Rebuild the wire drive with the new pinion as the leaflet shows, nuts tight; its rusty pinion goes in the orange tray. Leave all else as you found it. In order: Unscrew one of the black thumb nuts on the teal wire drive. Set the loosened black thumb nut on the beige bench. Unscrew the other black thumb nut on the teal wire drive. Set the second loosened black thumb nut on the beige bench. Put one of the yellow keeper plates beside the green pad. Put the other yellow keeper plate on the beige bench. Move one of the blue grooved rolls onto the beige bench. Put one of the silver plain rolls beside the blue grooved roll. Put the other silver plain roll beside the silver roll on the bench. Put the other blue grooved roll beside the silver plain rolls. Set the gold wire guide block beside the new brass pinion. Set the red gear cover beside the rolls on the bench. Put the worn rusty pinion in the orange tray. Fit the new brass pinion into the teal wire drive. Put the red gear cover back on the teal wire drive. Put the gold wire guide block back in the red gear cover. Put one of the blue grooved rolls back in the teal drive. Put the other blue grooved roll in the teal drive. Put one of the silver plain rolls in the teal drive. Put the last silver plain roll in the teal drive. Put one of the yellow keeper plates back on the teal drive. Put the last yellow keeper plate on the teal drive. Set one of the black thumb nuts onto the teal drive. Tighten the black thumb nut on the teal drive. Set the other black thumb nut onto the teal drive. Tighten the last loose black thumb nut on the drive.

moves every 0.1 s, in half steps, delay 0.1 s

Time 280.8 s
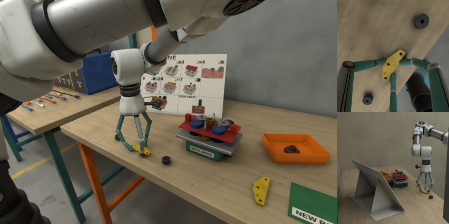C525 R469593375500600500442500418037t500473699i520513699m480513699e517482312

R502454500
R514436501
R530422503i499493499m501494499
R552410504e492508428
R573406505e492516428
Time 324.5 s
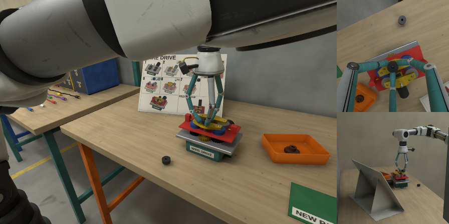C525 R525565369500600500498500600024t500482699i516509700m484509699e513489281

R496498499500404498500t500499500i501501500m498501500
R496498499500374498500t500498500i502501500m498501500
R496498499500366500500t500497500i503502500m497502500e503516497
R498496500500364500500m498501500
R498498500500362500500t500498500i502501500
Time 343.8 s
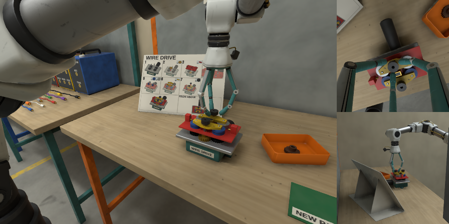C525 R534564383500600499518499402034t500477699i520511699m480512699e514479296

R498498500500364500500
R498498500500364500500
R496498499500362500500
R496496499500364500500
R496496499500364500500e507522497
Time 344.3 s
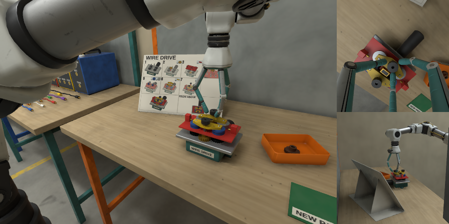C525 R534564383500600500595499470034t500477699i520511699m480512699e515482296

R496496499500364500500t500502500i499499500m502499500
R498498500500362500500t500504500i497498500m504497500
R498498500500372500500t500504500
R496498499500414500500t500504500i497499500m504498500
R496498499500468500500t500504500i497499500m504498500
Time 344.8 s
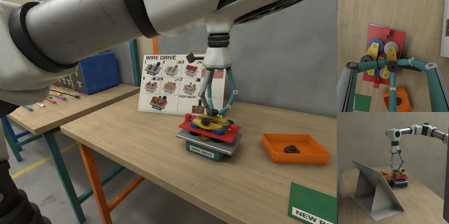C525 R534564383500600500575500567027t500480699i517510699m483509700e516485295

R498496501500538500500t500499500i497498501m500501500
R498496501500594500500t500503499i496497499m506498498e501500504
R498498501500626500500t500509497i490494496m512493495
R496498499500636500500t500515495i485492494m518489493
R496498499500636500500i485493494m516487493
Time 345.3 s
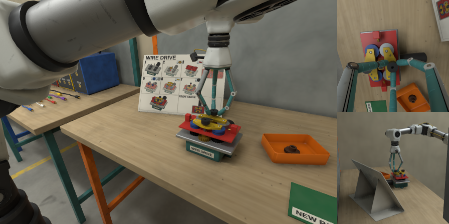C525 R534564383500600500597500524023t500482699i515508699m485510699e516484295

R496496499500630500500e498494500
R496496499500590500500i484494494
Rt500510497i487495496m512488495
R496496499500512498500t500508498i490496497m510489496
Rm510489496
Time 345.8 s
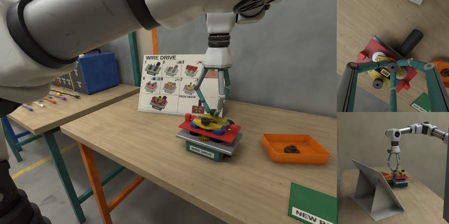C525 R534564383500600500589500454022t500483699i515508699m485509699e515482296

hold
R496496499500508500500
R496498499500548500500
R496498499500594500500
R496496499500624500500e499496504
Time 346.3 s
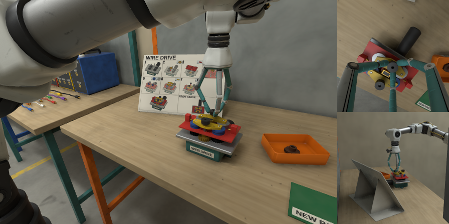C525 R534564383500600500579499439023t500482699i515508699m485509699e515482296

R496496499500634500500i488496496m510488495
R496498501500636500500t500510497i487495495m512487495
R496496501500638500500t500512497i485494495m514486494
R496496501500638498500t500513496i485493494m515486493e497490503
R496498501500638498500
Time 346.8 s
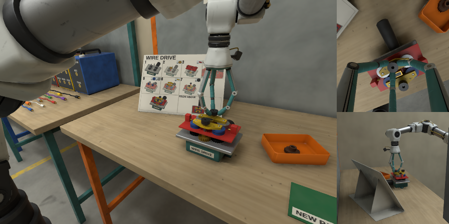C525 R534564383500600500486500401022t500483699i514509699m484508699e514479297

R496498501500638498500t500512496
R496496501502638500500
R496496501500638500500
R496496501500638500500e495486505
R496496501500638500500
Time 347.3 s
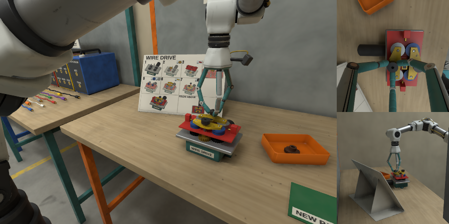C525 R534564382500600500406500466022t500482699i514509698m484508699e512474297

R498496501500636498500
R498496501500636498500
R498496501500638500500e492480508
R498498501500638500500
R498498501500638500500
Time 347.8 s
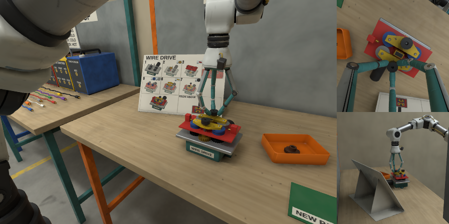C525 R534564383500600500426500567022t500482699i514508698m484508699e510469299

R498496501500638500500e489476512
R498496500500628498500t500510497i489495496m511490495
R498498500500584500500t500504499i496498499m504497499
R498496500500526500500t500499500i501500500m500501500
R498498500502456500500t500499500i501501500m499500500
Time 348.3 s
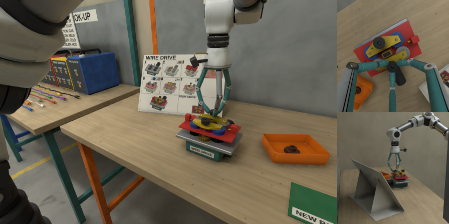C525 R534564383500600499506501600023t500481699i515508699m484508699e507462302

R499498498502404500500t500499500i501502500m498500500
R497498497500374500500t500498500i502501500m498501500
R496498499498366500500e520540486
R496498499498364500500i502500500m498502500
R498496500500364500500t500499500i502501500
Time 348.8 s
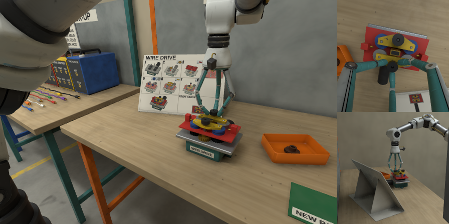C525 R534564383500600500433500574030t500478699i518510699m481509699e509467300

R498496500500364500500m499502500
R498496500500364500500t500499500i502501500
R496498499500362500500e512532491
R496498499500362500500
R496498499500364500500
